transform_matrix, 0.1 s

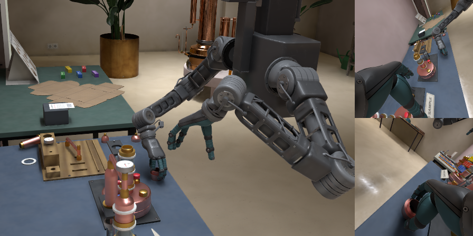R 343 -169 21, 0 0 -100, -17 98 0, 60, tips 15 9 125, 24 84 126, 6 84 126, -10 40 66. L 390 300 332, 0 0 -100, -58 82 0, 96, tips 15 12 123, 21 -106 124, 4 -106 125, -13 -107 122. Base. Camera 839 1359 851, -33 -88 -35, -94 33 5
right matrix: -0.985 -0.173 0.003 0.343 -0.173 0.985 0.004 -0.169 -0.004 0.003 -1.000 0.021; gripper: 0.060; thumb: 0.015 0.009 0.125; index: 0.024 0.084 0.126; middle: 0.006 0.084 0.126; ring: -0.010 0.040 0.066
left matrix: -0.817 -0.577 0.000 0.390 -0.577 0.817 -0.005 0.300 0.002 -0.004 -1.000 0.332; gripper: 0.096; thumb: 0.015 0.012 0.123; index: 0.021 -0.106 0.124; middle: 0.004 -0.106 0.125; ring: -0.013 -0.107 0.122
base: 0.000 0.000 0.000

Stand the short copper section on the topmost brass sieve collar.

right matrix: -0.985 -0.173 0.005 0.344 -0.173 0.985 0.003 -0.169 -0.005 0.002 -1.000 0.012; gripper: 0.054; thumb: 0.015 0.016 0.125; index: 0.024 0.082 0.126; middle: 0.006 0.080 0.125; ring: -0.010 0.040 0.065
left matrix: -0.817 -0.577 0.000 0.390 -0.577 0.817 -0.005 0.299 0.002 -0.004 -1.000 0.332
